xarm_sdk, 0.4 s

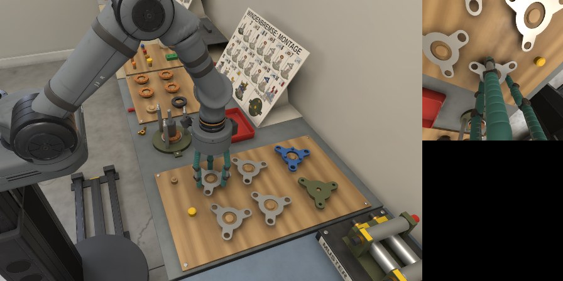R 458 -134 879, 0 0 -100, -30 -95 0, 64. Base. Camera 247 -659 1549, 27 68 -68, 93 -36 1
arm.set_servo_cartesian([457.8, -134.4, 879.2, 179.9, 0.1, -17.7])
arm.set_gripper_position(423)
base.move(0.0, 0.0, 0.0)

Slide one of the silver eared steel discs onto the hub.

arm.set_servo_cartesian([457.9, -134.4, 883.1, 180.0, 0.1, -17.7])
arm.set_gripper_position(361)
base.move(0.0, -0.1, 0.0)
